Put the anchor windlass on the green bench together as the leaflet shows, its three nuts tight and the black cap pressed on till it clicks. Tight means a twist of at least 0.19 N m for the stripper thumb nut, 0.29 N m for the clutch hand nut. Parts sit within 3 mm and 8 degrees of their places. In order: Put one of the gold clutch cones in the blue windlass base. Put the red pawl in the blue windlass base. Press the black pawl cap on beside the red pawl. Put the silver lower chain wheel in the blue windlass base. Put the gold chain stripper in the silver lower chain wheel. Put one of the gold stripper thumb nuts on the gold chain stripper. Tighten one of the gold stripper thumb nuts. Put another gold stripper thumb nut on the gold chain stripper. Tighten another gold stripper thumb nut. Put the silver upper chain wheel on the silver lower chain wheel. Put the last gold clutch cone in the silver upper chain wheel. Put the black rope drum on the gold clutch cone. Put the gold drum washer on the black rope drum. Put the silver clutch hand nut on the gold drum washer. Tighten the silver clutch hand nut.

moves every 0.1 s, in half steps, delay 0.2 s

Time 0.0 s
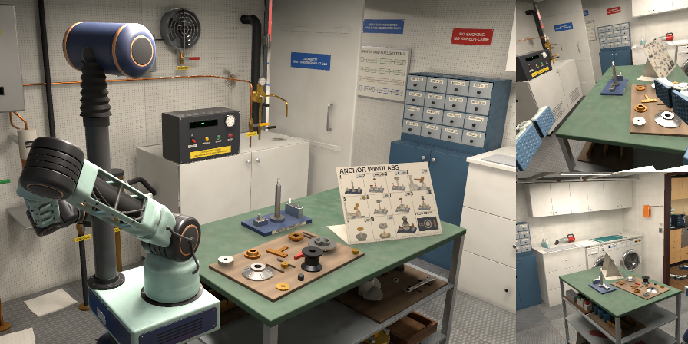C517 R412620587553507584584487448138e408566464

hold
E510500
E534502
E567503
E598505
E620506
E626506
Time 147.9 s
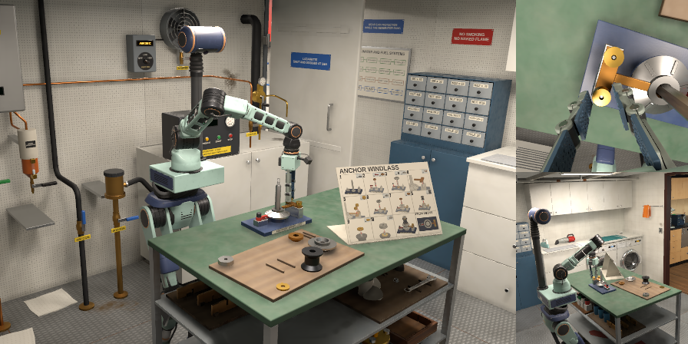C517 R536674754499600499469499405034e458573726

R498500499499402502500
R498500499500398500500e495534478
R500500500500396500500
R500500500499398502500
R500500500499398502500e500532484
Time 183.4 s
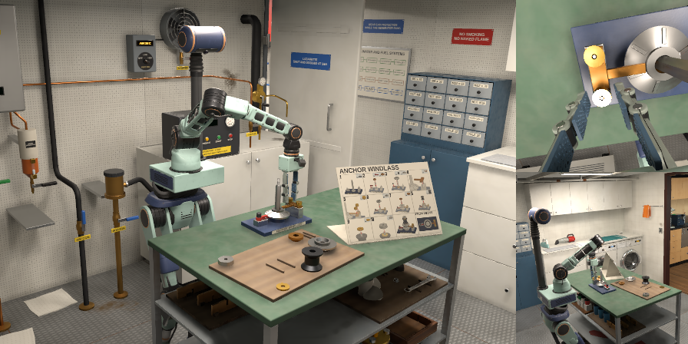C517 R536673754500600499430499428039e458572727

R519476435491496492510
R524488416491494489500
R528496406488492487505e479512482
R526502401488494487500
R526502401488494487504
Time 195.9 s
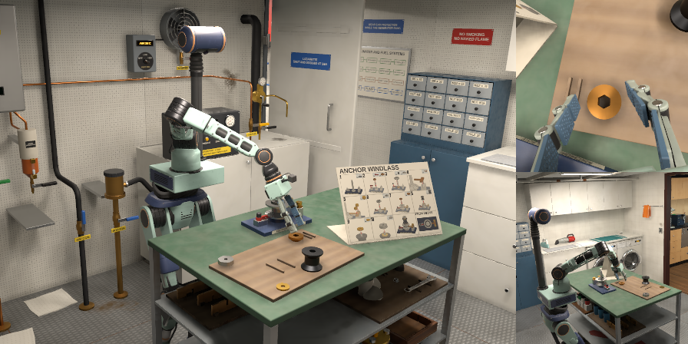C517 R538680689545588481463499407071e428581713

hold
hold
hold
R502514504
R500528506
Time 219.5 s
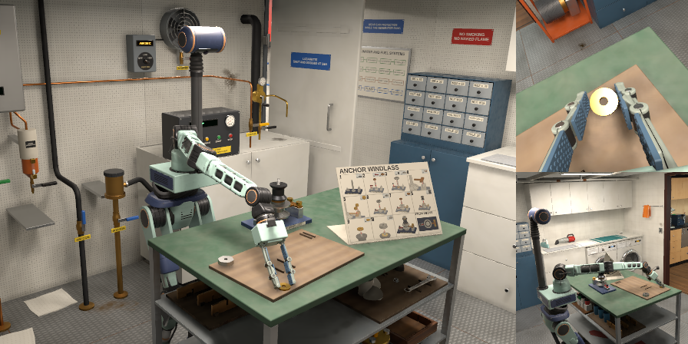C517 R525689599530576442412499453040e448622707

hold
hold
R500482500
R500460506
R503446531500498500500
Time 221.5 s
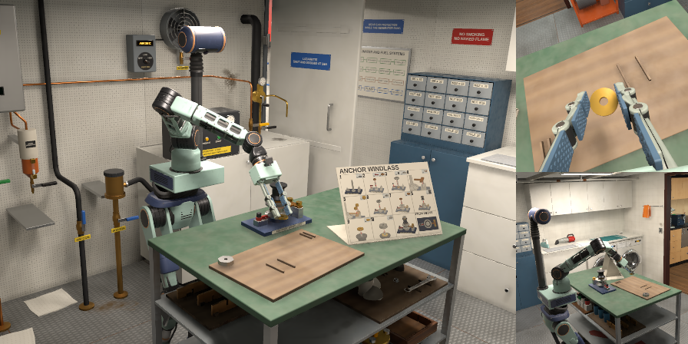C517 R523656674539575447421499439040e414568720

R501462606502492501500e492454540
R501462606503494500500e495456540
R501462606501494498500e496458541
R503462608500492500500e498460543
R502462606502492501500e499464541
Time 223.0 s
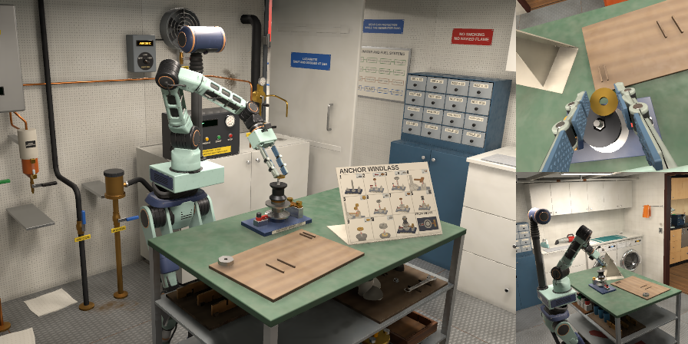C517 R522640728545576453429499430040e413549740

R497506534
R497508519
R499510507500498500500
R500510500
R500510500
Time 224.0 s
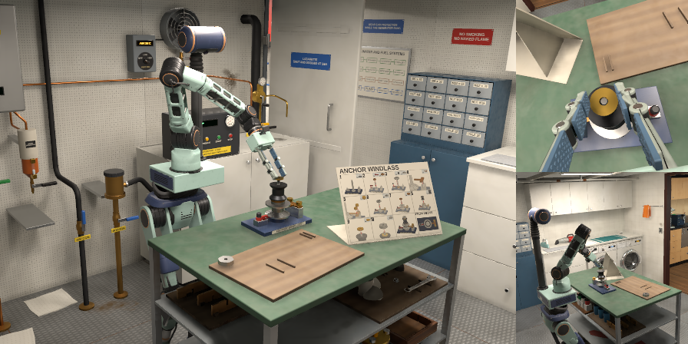C517 R521645735546575453429499429040e417547742

hold
R500508500
R500516500
R500518500
R500516500
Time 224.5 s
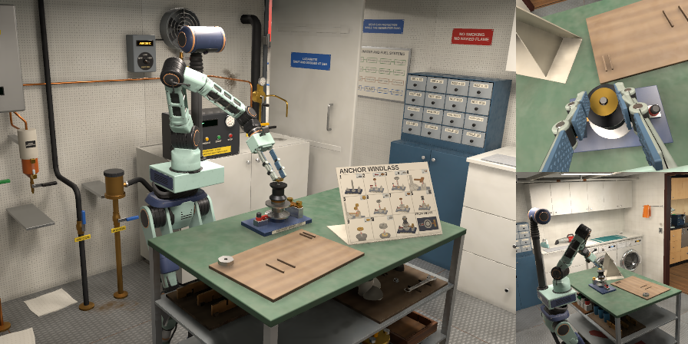C517 R521647735546575453429499429040e419547742

R500514500
R502510501
R500506500
hold
hold
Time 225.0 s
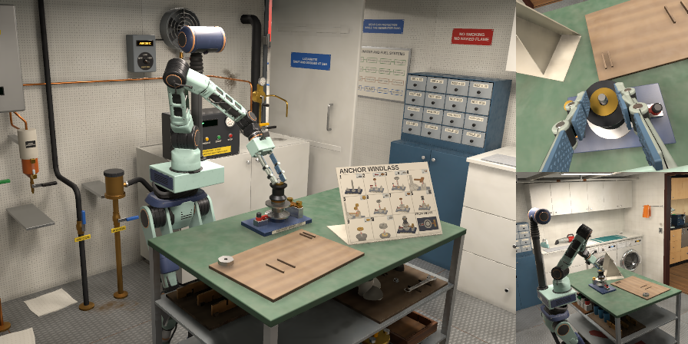C517 R521650735546575453429499429040e421548741

R500500500500500500516
hold
hold
hold
hold
hold
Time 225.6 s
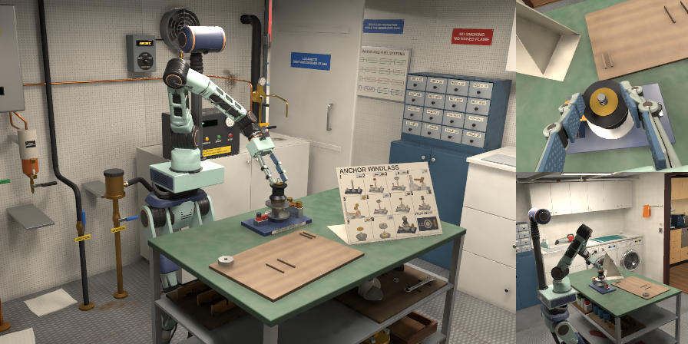C517 R521650735546575453429499429056e421548741

R500482497
R505468488502500501500
R515474458506498505500e480512483
R528490427508494509503e488532458
R529500407511492512500e493542449
R522500403511490512500e493548447
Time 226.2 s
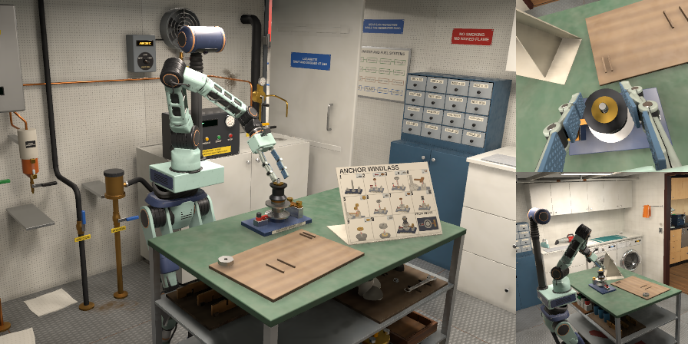C517 R524645729544578456430499428056e417550737

R503500398511490512500e483550446
R485502398510490513500e478552452
R469504400508492512500e471550460
R457510406508492512503e469548466
R449516409508492512500e471546470
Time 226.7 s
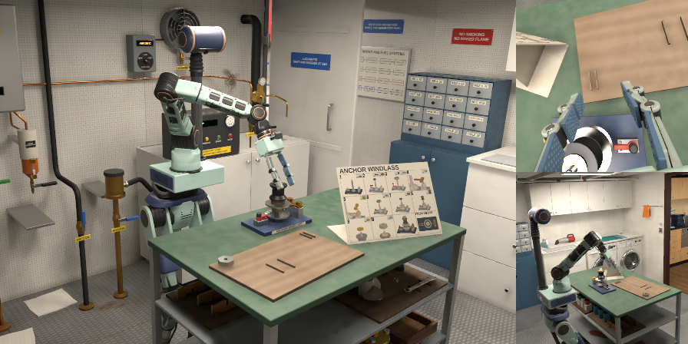C517 R526645702538587469437499422059e413564724

R446524415508492512503e476544472
R445532416507492514500e484544473
R442536420507490516500e494544474
R443538425509490518500e502542476
R442540427509492518500e507542477
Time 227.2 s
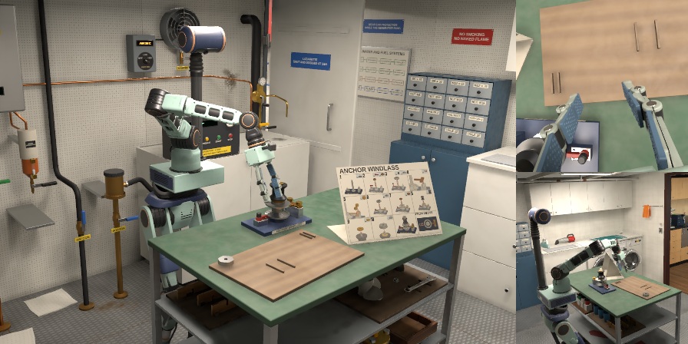C517 R511653676527594481446499416062e407577715

R440544425507492516503
R440544425505492515500
R442542429507492514500
R442542430508492515500
R442544430507492516500
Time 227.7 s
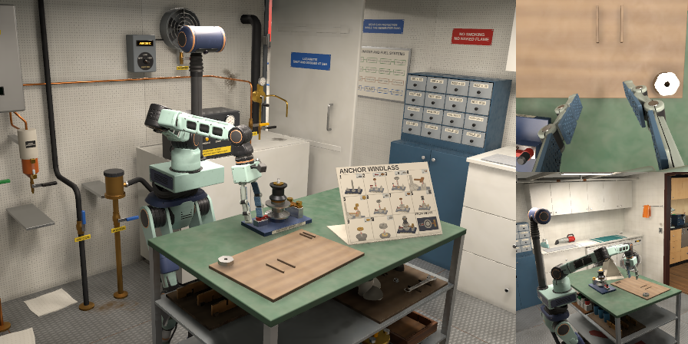C517 R495664655514599491453499412065e410589709

R440546428507492516500
R445542432505492515500
R448542437504492514500
R465540457502496510500
R484536479500498506500
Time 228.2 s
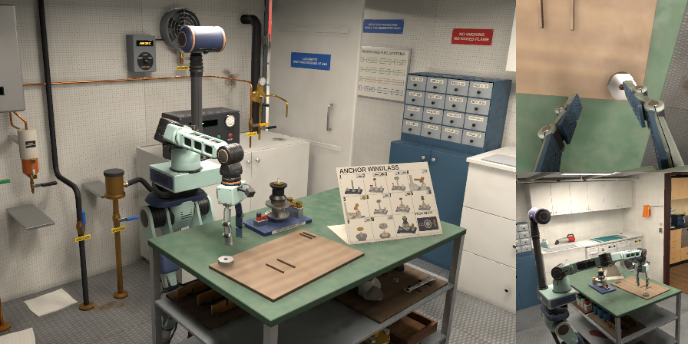C517 R481674638503600499460500408065e423602705

R495520493
R500506497
hold
hold
hold
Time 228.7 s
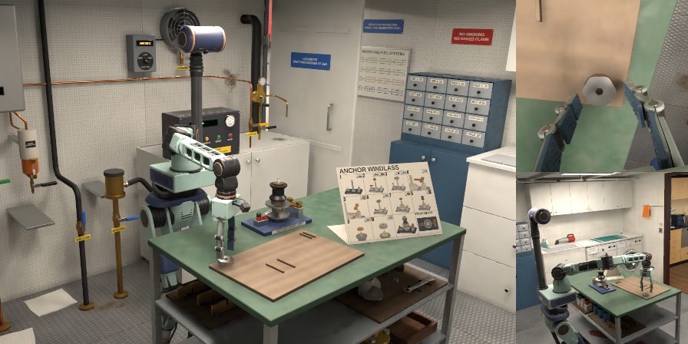C517 R478680633499600500462500407065e426606704

hold
R500510506
R501522511
R499530510
R499530504
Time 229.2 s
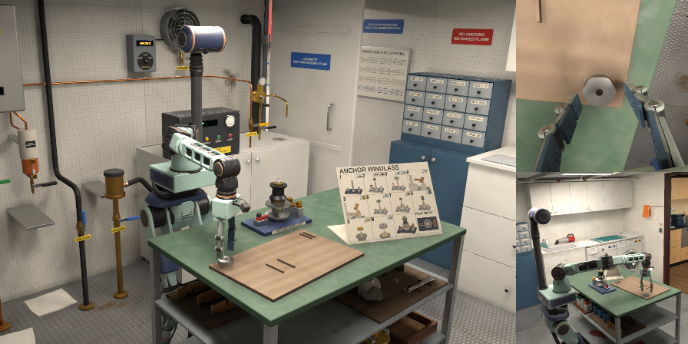C517 R478682634499600500462499408065e424606704

R500524500
R500518500
R500512500
R500506500
hold
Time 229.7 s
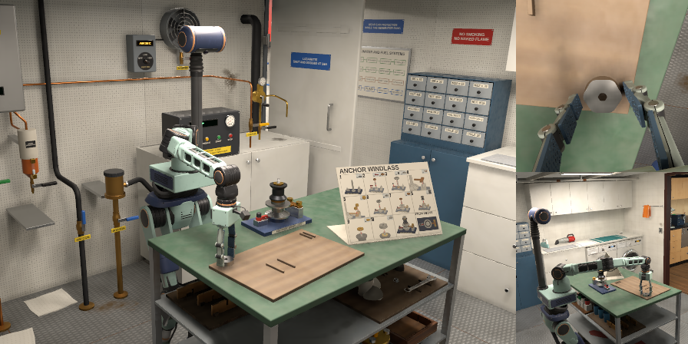C517 R478688635499600500462499408065e423609704

R500500500500500500460
R500500500500500500460
R500500500500500500460
R500500500500500500460
R500500500500500500490
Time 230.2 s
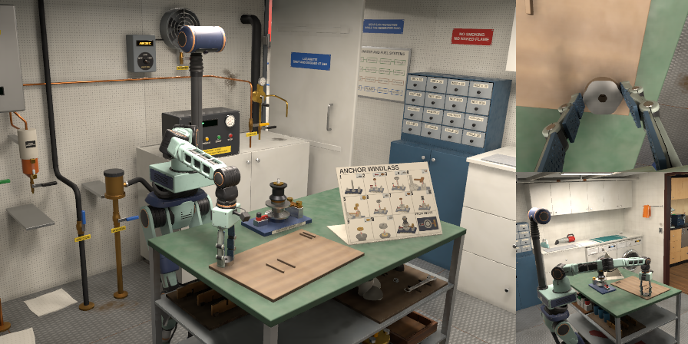C517 R478689635499600500462499408051e423609704

R500500500500500500490
R500500500500500500490
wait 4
R502480501
R503458505
R514444530500498500500
R526440562501496498500e467458508
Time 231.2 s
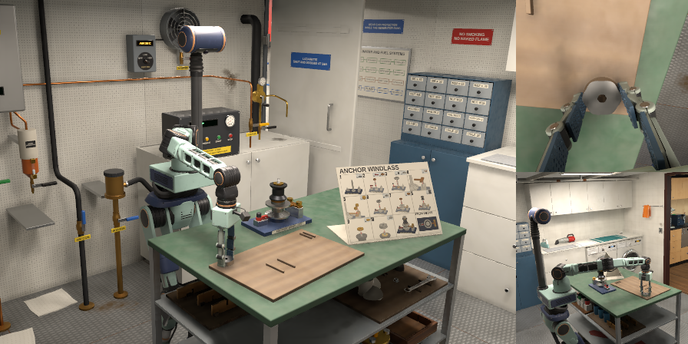C517 R478685636499600500462499408051e423606704

R535444579
R537450586503496500500
R539454591
R539452593503496500500
R539452593
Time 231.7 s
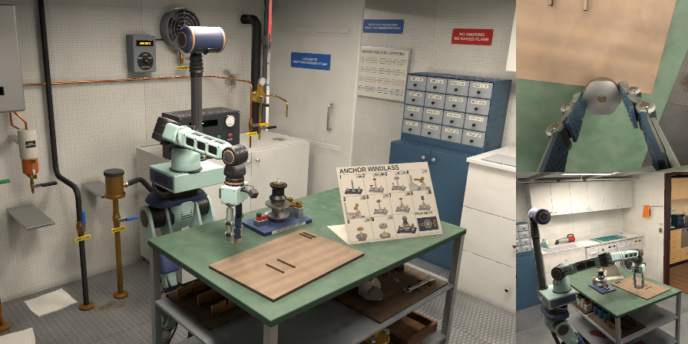C517 R487671657499600500465499406051e415593708

R539452593503496500500
R540454592503496500500
R542452593503496500500e505466515
R540452592503496500500
R539454591501496498500
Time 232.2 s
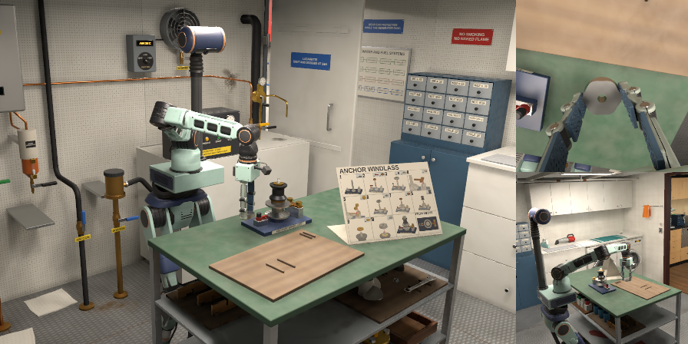C517 R497659682499600500468500405051e414581713

R540454595501496498500
R540452595
R539454593502496501500
R539454593e530472517
R537456589500496500500
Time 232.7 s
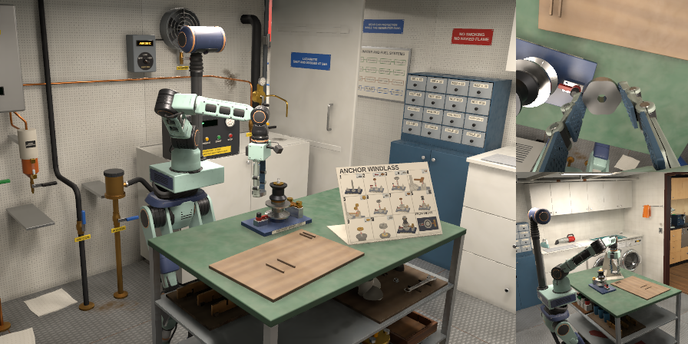C517 R506646708499600500471500404051e419570719

R532462580
R525482560503498500500
R516500534
R507508514
hold
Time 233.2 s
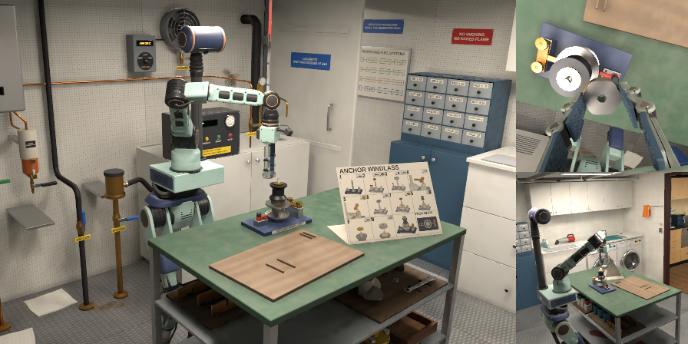C517 R514640727499600500474500404051e426565723

hold
R500498500
R502498501
R512500510498498499500
R524500521
R532502530497500500500
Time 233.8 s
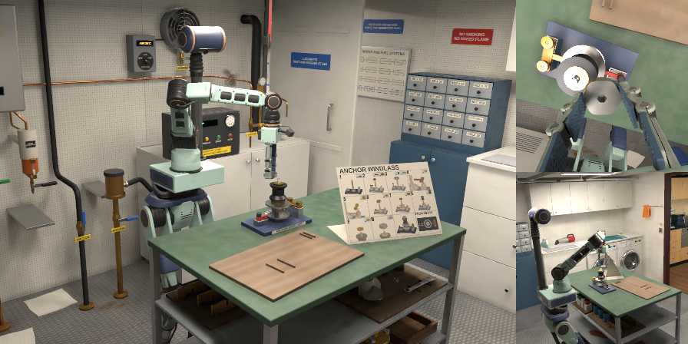C517 R514640727499600500474500404051e427565723

R535502533
R527502523
R517504514
R508506506
R502506501
